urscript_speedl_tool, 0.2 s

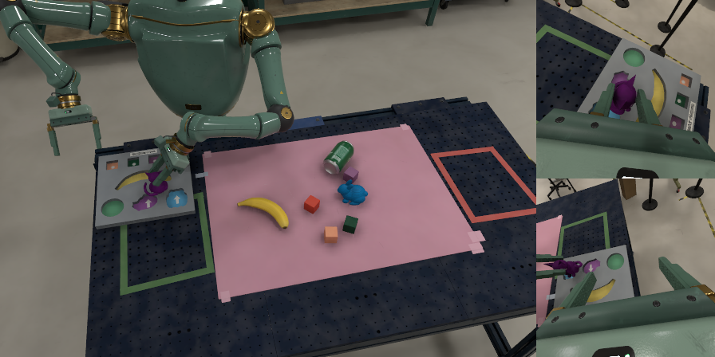R -570 986 933, 16 68 -72, -98 1 -21, 110. L -350 1064 889, -65 69 -31, -43 0 90, 37. Base. Camera 1170, -1 77 64, 100 1 0

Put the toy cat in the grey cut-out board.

speedl(in_tool([0.000, 0.000, 0.000, 0.00, 0.00, 0.00]), a=5) # right
rq_move(0) # right
speedl(in_tool([0.028, -0.003, 0.063, 0.00, 0.00, 0.00]), a=5) # left
rq_move(209) # left
set_base([0.000, 0.000, 0.00])
